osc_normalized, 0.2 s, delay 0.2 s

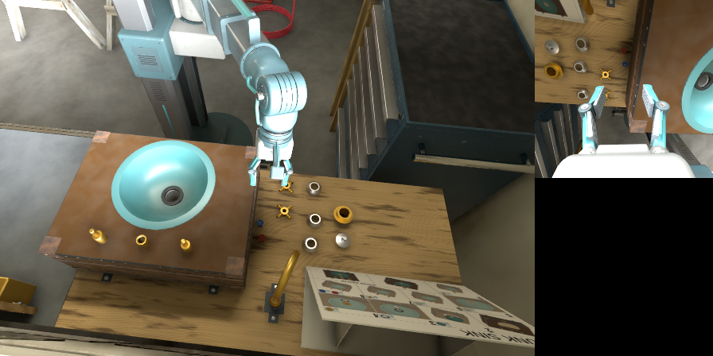R 347 -626 215, -4 -22 -98, -99 -15 8, 60. Camera 362 -970 823, -3 49 -87, 99 11 3

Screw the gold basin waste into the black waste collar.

[0.285, 0.026, -0.076, 0.077, -0.004, 0.090, -0.25]
